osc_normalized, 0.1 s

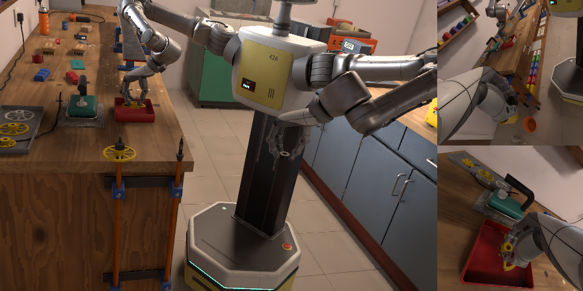R 447 -322 913, -1 0 -100, 64 -77 0, 18, tips 16 32 134, 25 66 135, 6 67 135, -11 62 131. L 499 346 1012, 0 0 -100, -10 99 0, 18, tips 16 -34 133, 25 -67 135, 7 -69 136, -11 -63 131. Base. Camera 1332 740 1450, -72 -53 -44, -64 76 14

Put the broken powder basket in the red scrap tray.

[0.001, 0.000, -0.039, 0.000, 0.000, 0.000, 0.95, 0.000, 0.000, 0.000, 0.000, 0.000, 0.000, 0.000, 0.000, 0.000, 0.000, 0.000, 0.000, 0.000, 0.000, 0.000, 0.000, 0.000, 0.000, 0.95, -0.006, 0.000, 0.000, 0.000, 0.000, 0.000, 0.000, 0.000, 0.000, 0.000, 0.000, 0.000, 0.000, 0.000, 0.000]
